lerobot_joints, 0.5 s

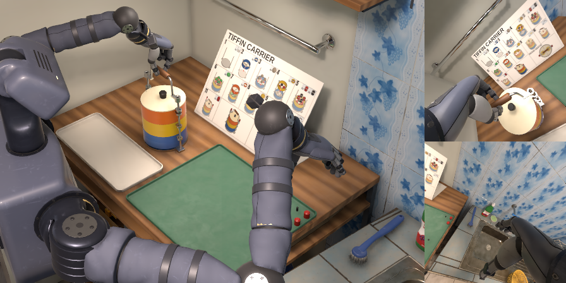R joints 84 46 -53 104 -117 99 -134, 569 -227 392, 0 0 -100, 100 0 0, 96, tips 15 -12 123, 21 106 124, 4 106 125, -13 107 122, -28 104 102. L joints 64 79 -55 97 68 -69 28, 546 490 260, -3 3 -100, -98 -18 3, 5, tips 16 -32 124, 16 -59 125, 7 -45 63, -10 -43 56, -22 -41 51. Torso joints 710. Base. Camera -93 -1064 1332, 36 69 -63, 88 -47 -1
{"right_j1.pos": 84.4, "right_j2.pos": 46.3, "right_j3.pos": -53.2, "right_j4.pos": 104.2, "right_j5.pos": -116.6, "right_j6.pos": 99.3, "right_j7.pos": -133.7, "right_grip.pos": 100, "right_thumb_x.pos": 15.0, "right_thumb_y.pos": -12.0, "right_thumb_z.pos": 123.1, "right_index_x.pos": 21.1, "right_index_y.pos": 105.6, "right_index_z.pos": 124.2, "right_middle_x.pos": 4.0, "right_middle_y.pos": 106.3, "right_middle_z.pos": 125.3, "right_ring_x.pos": -12.5, "right_ring_y.pos": 106.7, "right_ring_z.pos": 121.6, "right_little_x.pos": -28.1, "right_little_y.pos": 104.4, "right_little_z.pos": 102.2, "left_j1.pos": 64.1, "left_j2.pos": 78.7, "left_j3.pos": -54.8, "left_j4.pos": 96.6, "left_j5.pos": 68.3, "left_j6.pos": -69.1, "left_j7.pos": 27.6, "left_grip.pos": 6, "left_thumb_x.pos": 15.7, "left_thumb_y.pos": -31.6, "left_thumb_z.pos": 124.1, "left_index_x.pos": 16.3, "left_index_y.pos": -58.9, "left_index_z.pos": 125.4, "left_middle_x.pos": 6.7, "left_middle_y.pos": -45.1, "left_middle_z.pos": 62.6, "left_ring_x.pos": -10.3, "left_ring_y.pos": -43.1, "left_ring_z.pos": 55.9, "left_little_x.pos": -21.9, "left_little_y.pos": -41.5, "left_little_z.pos": 50.6, "t1.pos": 710.1, "forward.pos": 0.0, "left.pos": 0.0, "turn_left.pos": 0.0}

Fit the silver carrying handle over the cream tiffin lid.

{"right_j1.pos": 84.4, "right_j2.pos": 46.3, "right_j3.pos": -53.2, "right_j4.pos": 104.2, "right_j5.pos": -116.6, "right_j6.pos": 99.3, "right_j7.pos": -133.7, "right_grip.pos": 100, "right_thumb_x.pos": 14.9, "right_thumb_y.pos": -12.0, "right_thumb_z.pos": 123.1, "right_index_x.pos": 21.1, "right_index_y.pos": 105.6, "right_index_z.pos": 124.3, "right_middle_x.pos": 3.9, "right_middle_y.pos": 106.3, "right_middle_z.pos": 125.3, "right_ring_x.pos": -12.6, "right_ring_y.pos": 106.7, "right_ring_z.pos": 121.6, "right_little_x.pos": -28.2, "right_little_y.pos": 104.3, "right_little_z.pos": 102.2, "left_j1.pos": 60.8, "left_j2.pos": 79.0, "left_j3.pos": -56.1, "left_j4.pos": 96.9, "left_j5.pos": 66.9, "left_j6.pos": -64.9, "left_j7.pos": 29.2, "left_grip.pos": 0, "left_thumb_x.pos": 17.1, "left_thumb_y.pos": -47.2, "left_thumb_z.pos": 118.8, "left_index_x.pos": 18.5, "left_index_y.pos": -43.5, "left_index_z.pos": 119.8, "left_middle_x.pos": 6.6, "left_middle_y.pos": -45.1, "left_middle_z.pos": 62.6, "left_ring_x.pos": -10.6, "left_ring_y.pos": -42.6, "left_ring_z.pos": 55.6, "left_little_x.pos": -21.5, "left_little_y.pos": -41.5, "left_little_z.pos": 50.5, "t1.pos": 710.1, "forward.pos": 0.0, "left.pos": 0.1, "turn_left.pos": 0.0}
